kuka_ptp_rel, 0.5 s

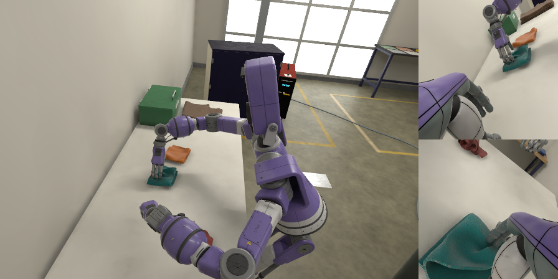R joints 93 44 -71 69 100 -75 -72, 555 -232 48, 0 -16 -99, 1 99 -16, 80, tips 15 -1 124, 21 95 125, 5 94 125, -13 95 122. L joints 89 67 -69 107 101 -44 -31, 505 180 138, 11 -18 -98, -49 85 -21, 36, tips 15 -21 124, 21 -73 126, 4 -73 125, -13 -73 122. Torso joints 419. Base. Camera 318 872 991, -1 -84 -54, -99 -5 9

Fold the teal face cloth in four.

R: PTP_REL {A1 -0.62, A2 1.07, A3 0.82, A4 -2.00, A5 0.58, A6 -0.88, A7 -3.15}
R: SET_middle({middle_x -1.1, middle_y 0.5, middle_z 0.0})
